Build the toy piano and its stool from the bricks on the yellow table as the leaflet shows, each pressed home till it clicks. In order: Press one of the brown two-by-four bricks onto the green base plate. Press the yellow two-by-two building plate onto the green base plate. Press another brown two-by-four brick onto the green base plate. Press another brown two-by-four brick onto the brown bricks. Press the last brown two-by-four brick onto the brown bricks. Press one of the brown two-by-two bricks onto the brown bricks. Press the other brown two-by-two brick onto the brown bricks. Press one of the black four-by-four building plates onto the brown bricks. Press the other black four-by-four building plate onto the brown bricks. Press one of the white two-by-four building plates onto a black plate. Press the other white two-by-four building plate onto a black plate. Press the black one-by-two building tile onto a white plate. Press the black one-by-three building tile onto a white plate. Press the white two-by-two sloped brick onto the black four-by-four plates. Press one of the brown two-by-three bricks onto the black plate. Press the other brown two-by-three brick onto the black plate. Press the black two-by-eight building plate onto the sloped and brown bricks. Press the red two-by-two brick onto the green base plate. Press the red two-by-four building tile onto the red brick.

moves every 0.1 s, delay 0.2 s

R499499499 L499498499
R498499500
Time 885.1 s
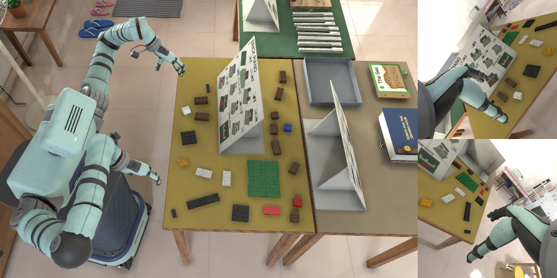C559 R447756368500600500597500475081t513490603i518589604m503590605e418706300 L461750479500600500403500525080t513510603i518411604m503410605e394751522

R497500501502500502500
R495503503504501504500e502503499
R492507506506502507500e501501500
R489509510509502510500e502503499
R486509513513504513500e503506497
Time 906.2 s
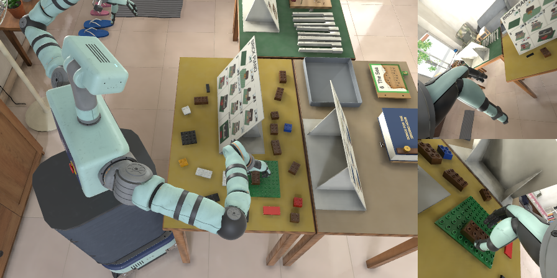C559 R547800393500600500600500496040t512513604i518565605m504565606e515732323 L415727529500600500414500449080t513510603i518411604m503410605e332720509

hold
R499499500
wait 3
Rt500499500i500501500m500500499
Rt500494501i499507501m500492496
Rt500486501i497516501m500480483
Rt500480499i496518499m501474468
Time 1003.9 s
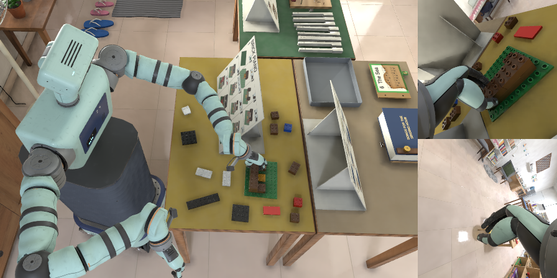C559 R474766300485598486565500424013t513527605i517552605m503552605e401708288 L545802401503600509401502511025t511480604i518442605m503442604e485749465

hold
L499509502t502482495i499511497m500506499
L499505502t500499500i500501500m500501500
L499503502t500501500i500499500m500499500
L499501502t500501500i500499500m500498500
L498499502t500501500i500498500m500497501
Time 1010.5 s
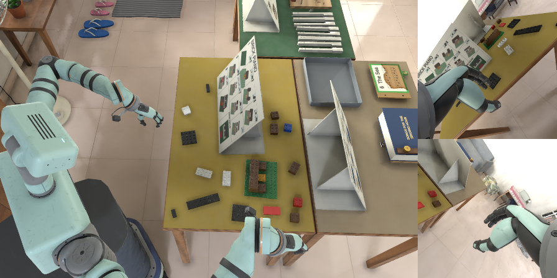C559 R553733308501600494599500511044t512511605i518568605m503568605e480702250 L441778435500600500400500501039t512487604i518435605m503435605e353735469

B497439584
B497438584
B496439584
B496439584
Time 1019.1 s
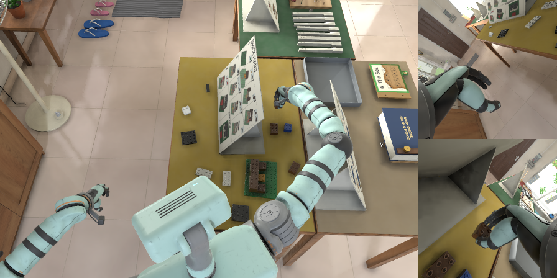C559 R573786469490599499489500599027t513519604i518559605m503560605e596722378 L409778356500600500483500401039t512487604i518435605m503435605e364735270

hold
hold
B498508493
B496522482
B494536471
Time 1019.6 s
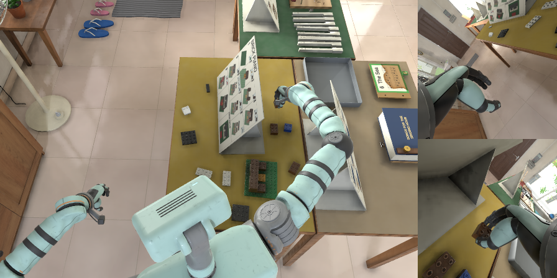C559 R573785469489599499489500599027t513519604i518559605m503560605e597721377 L409778356500600500483500401039t512487604i518435605m503435605e364735270

B493547462
B492552457
B492553457
B493548461
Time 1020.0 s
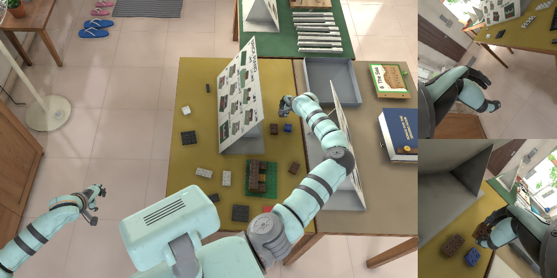C559 R577786458489599499495500600027t513519604i518559605m503560605e593721361 L405778355500600500477500403039t512487604i518435605m503435605e352735273

B494538468
B496525479
B498511491
hold
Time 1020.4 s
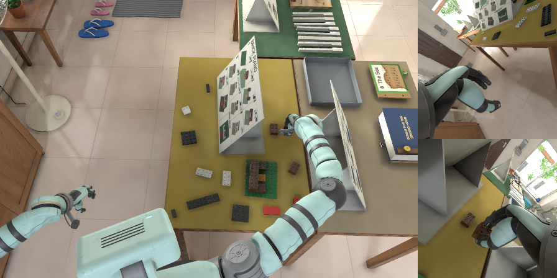C559 R579785432490599501509500600027t513519604i518559605m503560605e584721338 L395778355501600500464500407039t512487604i518435605m503435605e335735280

hold
hold
hold
hold
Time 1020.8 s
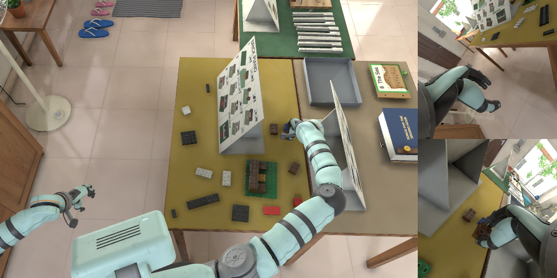C559 R580786430489599501511500599027t513519604i518559605m503560605e583721335 L395778355500600500462500407039t512487604i518435605m503435605e333735281

hold
hold
hold
R504494491
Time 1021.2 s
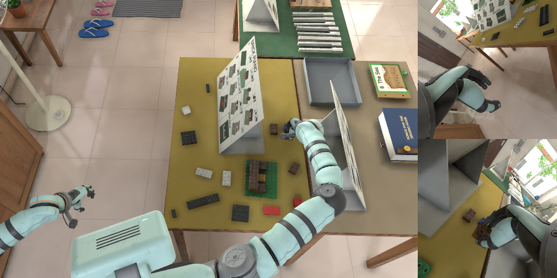C559 R580785430489599501510500599027t513519604i518559605m503560605e583721335 L395778355500600500462500407039t512487604i518435605m503435605e333735281

R507488482
R512481471
R516477461
R517472453
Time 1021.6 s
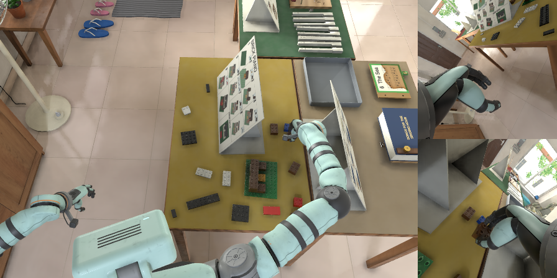C559 R582784426489599501511500599027t513519604i518559605m503560605e585719331 L395778355500600500462500407039t512487604i518435605m503435605e333735281

R515470450t502512498
R507480448
R495495450499500500500
R476513467
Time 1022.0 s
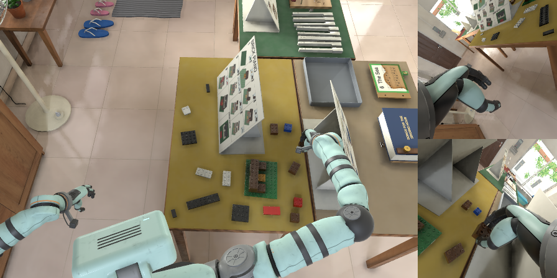C559 R589773407490599502511499599027t513519604i518559605m503560605e591706313 L395778355500600500462500407039t512487604i518435605m503435605e333735281

R459527488
R450530506
R448526517499500501500
R452521521
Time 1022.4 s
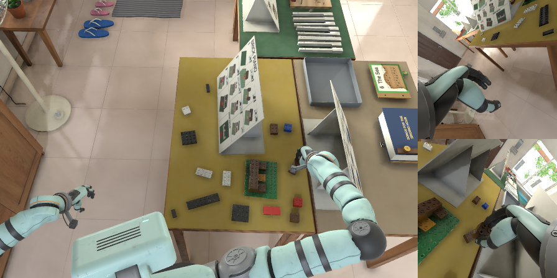C559 R580778393490600502511499599027t513520605i518559605m503560605e591700304 L395778355500600500462500407039t512487604i518435605m503435605e333735281

R458516520500501500500
R468511515
R479508510
R490507505e496507512
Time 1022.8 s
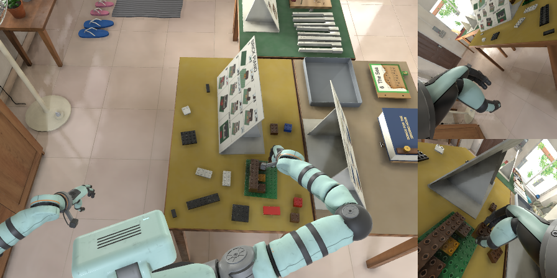C559 R559788402490599500511501599027t513520605i518559605m503560605e590711318 L395778355500600500462500407039t512487604i518435605m503435605e333735281

R498506501
R500505499
R500504498
hold
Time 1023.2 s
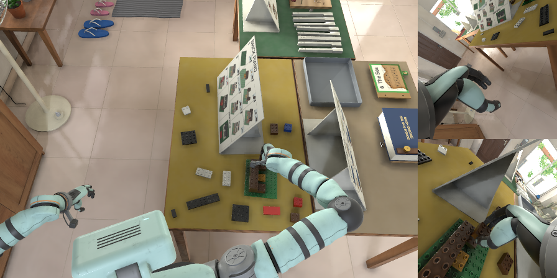C559 R553792405490599500512501599027t513520605i518559605m503560605e589715323 L395778355500600500462500407039t512487604i518435605m503435605e333735281

hold
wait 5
R502500499
R504503500500499500500t500512497i499493499
R502506500
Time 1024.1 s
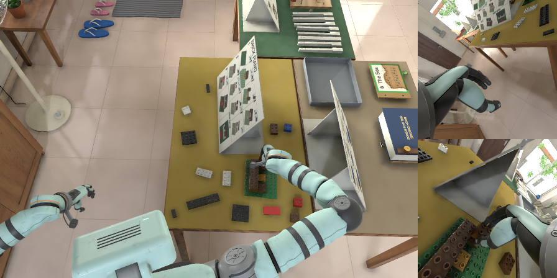C559 R553794405490599500512501599027t513520605i518559605m503560605e589716324 L395778355500600500462500407039t512487604i518435605m503435605e333735281

R499509499
R499508499
R499505499
R499503499
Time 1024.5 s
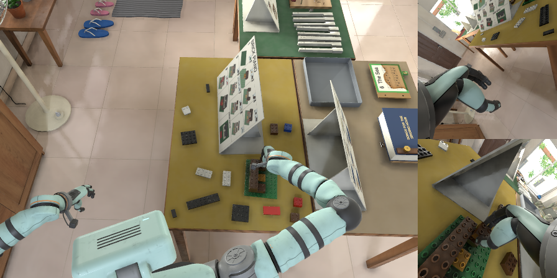C559 R554797405490599500511501599027t513520604i517559606m503560605e589717325 L395778355500600500462500407039t512487604i518435605m503435605e333735281

R499502499
R499501499
R500501499
R500501499
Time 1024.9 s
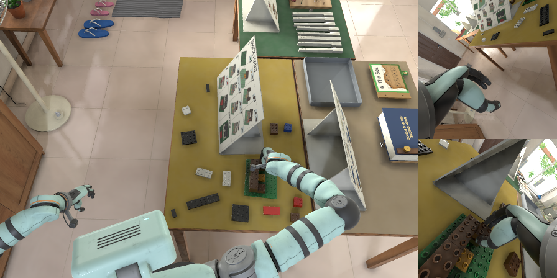C559 R554800405490599500511501599027t513520604i517559606m503560605e588719325 L395778355500600500462500407039t512487604i518435605m503435605e333735281

R500501499
hold
R500501499
hold
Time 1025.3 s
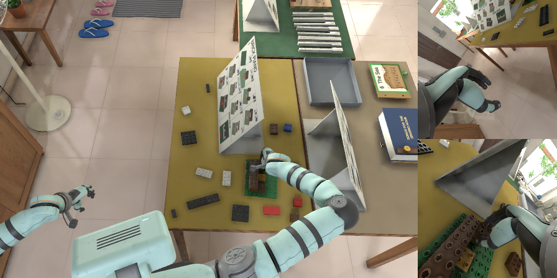C559 R553800405490599500511501599027t513520604i517559606m503560605e588719326 L395778355500600500462500407039t512487604i518435605m503435605e333735281

hold
Rt501519494i500486496m501493498
Rt502531488i500478493m501489496
R500503499t503534485i499476491m501487495
R500505499t503534485i499476491
R500506499m500488496
R501507499500500500500
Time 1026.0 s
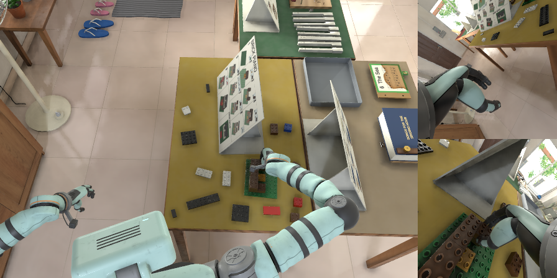C559 R553801405490599501511501599025t513521604i516559605m504559605e588719326 L395778355500600500462500407039t512487604i518435605m503435605e333735281

R501507499
R500507499
hold
hold
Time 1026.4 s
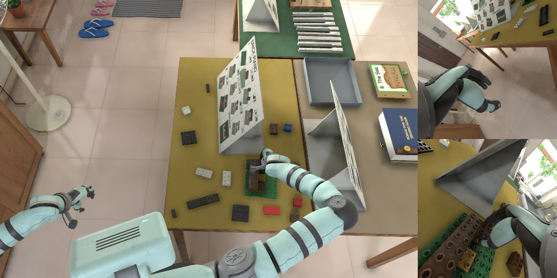C559 R553801405490599501511500599025t512521604i517559605m504559605e588720326 L395778354500600500462500407039t512487604i518435605m503435605e333735281

R501505499t502518495i500488497m500494499
R501503499t500501500i500500501m500499500
R500502499t500499500i500501500m500501500
R500501499t500499500i500502500m500502500
Rt500499500m500502500
R500497498t500498500i500503500m500503500
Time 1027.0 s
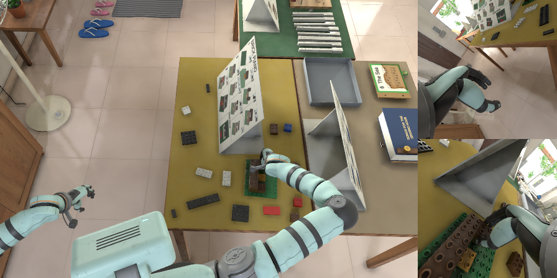C559 R553802405490599501511500599029t513519604i518560606m504560605e588720326 L395778355500600500462500407039t512487604i518435605m503435605e333735281

R500493498t500493500i500505500m500505500
R500489499t500495500m500504500
R500483499i500502500m500501500
R500478497t500498500i500502500m500501500
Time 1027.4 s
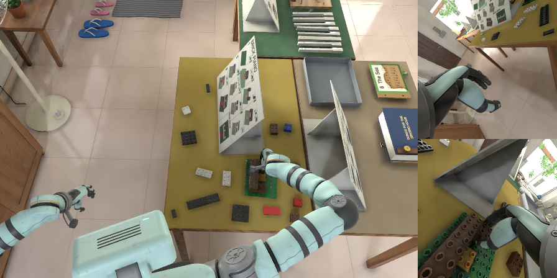C559 R554801405490599500511501599035t512516604i518563606m504564605e588719326 L395778355500600500462500407039t512487604i518435605m503435605e333735281

R504481488t500497500i500503500m500502500
R511486477500501499500
R518489464500502498500
R522491453500503497500m500501500
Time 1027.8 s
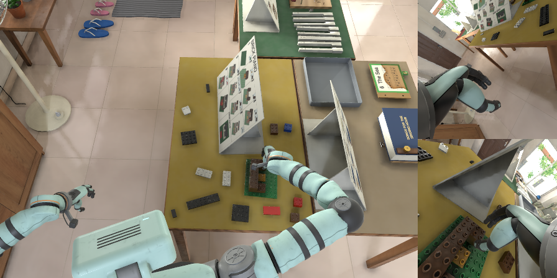C559 R554794403490599501511500599042t512512604i518567606m504566605e589715322 L395778355500600500462500407039t512487604i518435605m503435605e333735281

R524495447499503497500
R525500446499503497500
R526505446499503497500
R525508447499503498500e497484468
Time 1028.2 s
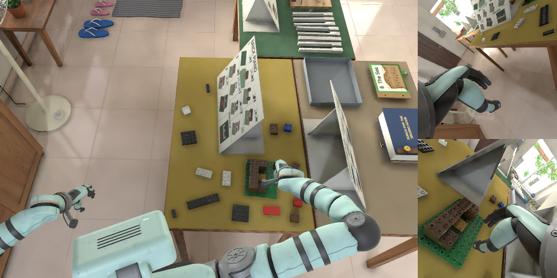C559 R564790384494600501515500599045t512510604i518568606m504568605e591702307 L395778355500600500462500407039t512487604i518435605m503435605e333735281

R523510451499502498500e499492470
R520511456499502498500e499497475
R515511468498502498500e500501483
R509509479e501503491
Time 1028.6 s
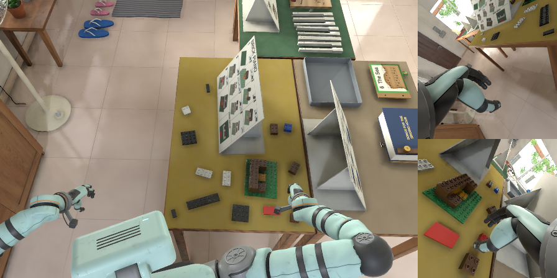C559 R574793364498600502519499598045t512510604i518568606m504568605e589694292 L395778355500600500462500407039t512487604i518435605m503435605e333735281

R505507489e501503498
R502504496
R500501499
hold
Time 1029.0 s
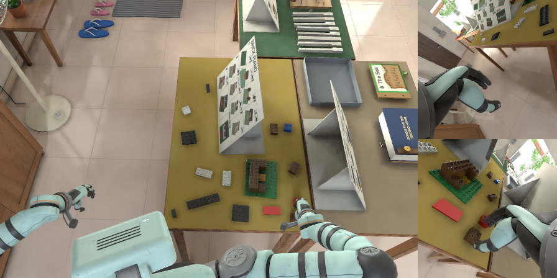C559 R580798351500600500520500598045t512510604i518568606m504568605e590695286 L395778355500600500462500407039t512487604i518435605m503435605e333735281

R500499499
hold
hold
R500503500501497500500
R500509501501494500500
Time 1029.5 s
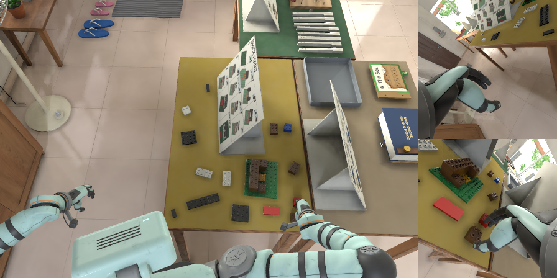C559 R580799351500600500520500598045t512510604i518568606m504568605e590696287 L395778355500600500462500407039t512487604i518435605m503435605e333735281

R500511500
R499511499500498500500t500503500i500497500m500498500
R500510499t500505500i500495500m500495500
R500508499t500505500
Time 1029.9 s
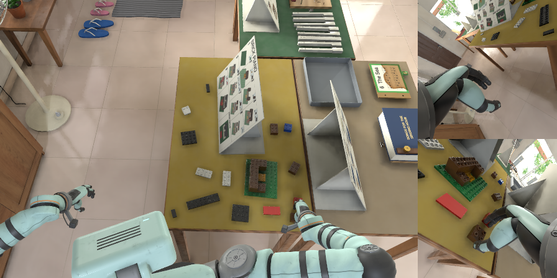C559 R580803352500600500515500599045t512510604i518568606m504568605e591699288 L395778355500600500462500407039t512487604i518435605m503435605e333735281

R500505499t500501500i500499500m499500500
R500503499t501505499i500496499m500499500
Rt500501500i500498500m500498500
Rt500502500i500497500m500499500
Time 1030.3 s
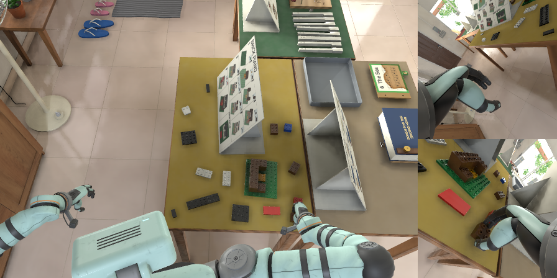C559 R580807352500600500514500599037t512514604i518564606m503564605e592702290 L395778355500600500462500407039t512487604i518435605m503435605e333735281

Rt500506500i500495500m500498500
Rt500504500m500496500
Rt500504500i500495500
Rt500498500i500500499m500496500
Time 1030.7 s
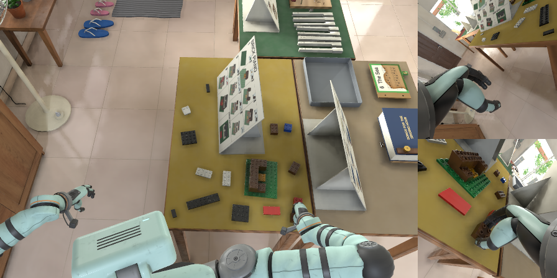C559 R580807352500600500514500599030t513518604i518560605m504562605e593702291 L395778355500600500462500407039t512487604i518435605m503435605e333735281

Rt500502500i500498500m500501500
Rt501507499i500496499m500500499
Rt501512498i500493499m500499500
Rt501512497m500497499
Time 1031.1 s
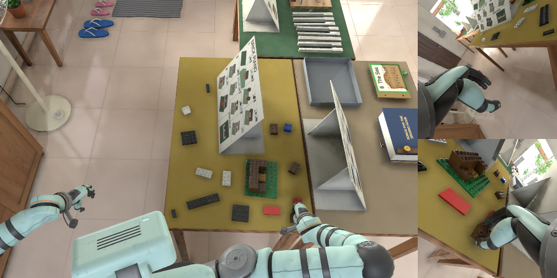C559 R580807352500600500514500599030t512517605i518559605m504560605e593702291 L395778355500600500462500407039t512487604i518435605m503435605e333735281

Ri499492498m500496499
hold
Ri499491498
Rt501511498
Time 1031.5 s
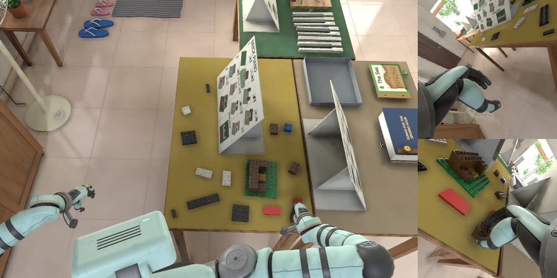C559 R580807352500600500514500599027t513520604i518559605m504560605e593702291 L395778355500600500462500407039t512487604i518435605m503435605e333735281

hold
hold
R500495500
R500491500
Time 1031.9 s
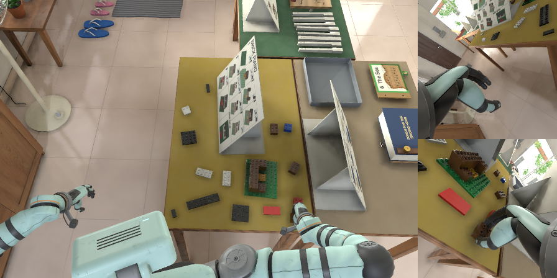C559 R580807352500600500514500599027t513519604i517558605m503560605e593702291 L395778355500600500462500407039t512487604i518435605m503435605e333735281

R499490499
R499489499
R495484504
R488480512
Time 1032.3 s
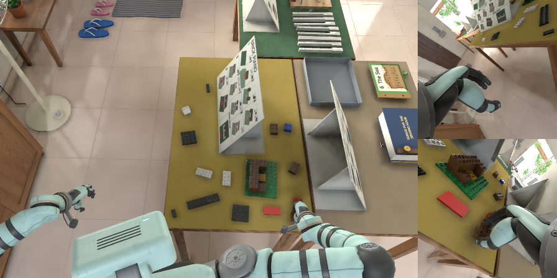C559 R580804352500600500514500599027t513519604i517558605m503560605e592700289 L395778355500600500462500407039t512487604i518435605m503435605e333735281

R479477522
R470476530
R464480534
R463485536501500501500
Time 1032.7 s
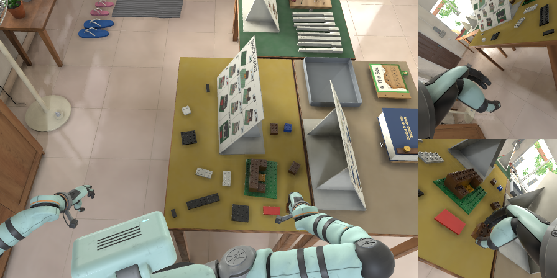C559 R573795359500600500514500599027t513519604i517558605m503560605e590696291 L395778355500600500462500407039t512487604i518435605m503435605e333735281

R466490534
R470495531
R477499523
R484501515
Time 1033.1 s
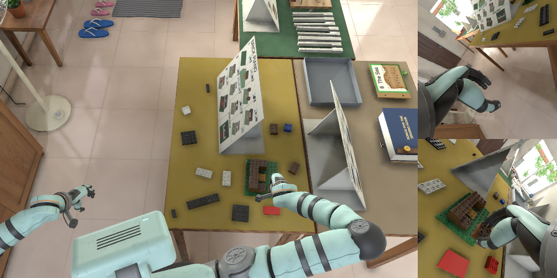C559 R557790375499600500514500599027t513519604i517558605m503560605e591700303 L395778355500600500462500407039t512487604i518435605m503435605e333735281

R492504507
R498506501
R500505499
R500503498
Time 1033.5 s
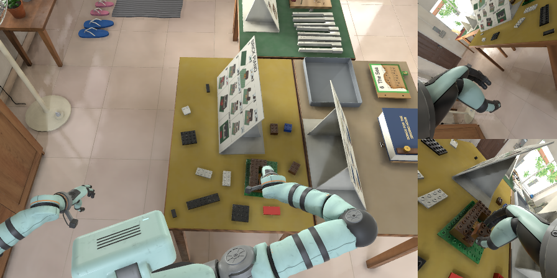C559 R551792381499600501514500599027t513519604i517558605m503560605e591706312 L395778355500600500462500407039t512487604i518435605m503435605e333735281

R500501499
hold
hold
hold
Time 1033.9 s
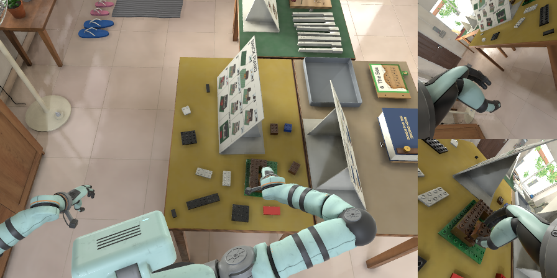C559 R551794381499600501514499599027t513519604i517558605m503560605e591707313 L395778355500600500462500407039t512487604i518435605m503435605e333735281

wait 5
R501501499
R501503499
R500506499501500501500t500511498
R499509499
R498508499500500500500
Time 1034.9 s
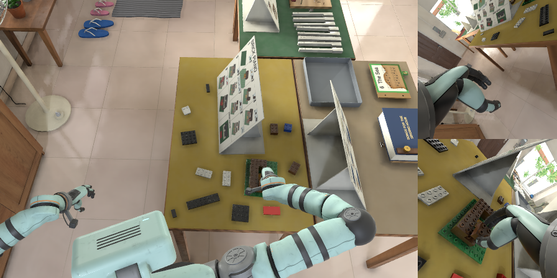C559 R552795381499600501514499599027t513519604i517558605m503560605e591708313 L395778355500600500462500407039t512487604i518435605m503435605e333735281

R498506499
R499504499
R500502499
R500501499
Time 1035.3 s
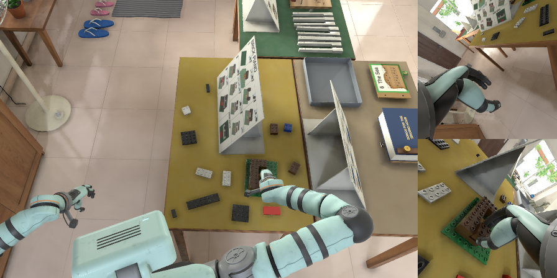C559 R551799381498600501514499599027t512519604i517558605m503560605e591710315 L395778355500600500462500407039t512487604i518435605m503435605e333735281

R500501499
R500501499
R500502499
hold
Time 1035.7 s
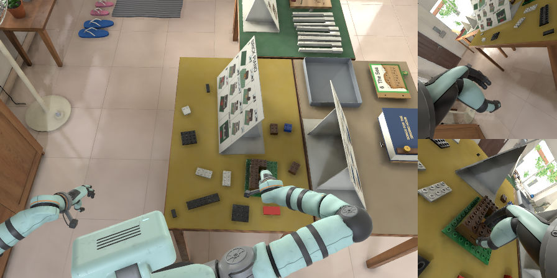C559 R551800381499600501514499599027t512519604i517558605m503560605e591711316 L395778355500600500462500407039t512487604i518435605m503435605e333735281

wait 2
Rt502520494i500487496m500495499
Rt504531488i500480493m500491498
R501503499t504535485i499477491m500489497
R501505499
R500507499i499476491
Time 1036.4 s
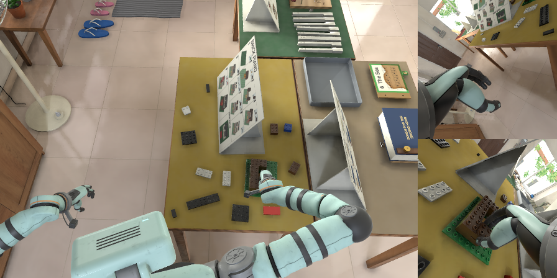C559 R551800381499600501514499599026t512520604i518558605m503559605e591711316 L395778355500600500462500407039t512487604i518435605m503435605e333735281

R501508499t505534485m501489496
R502507499
hold
R501507499
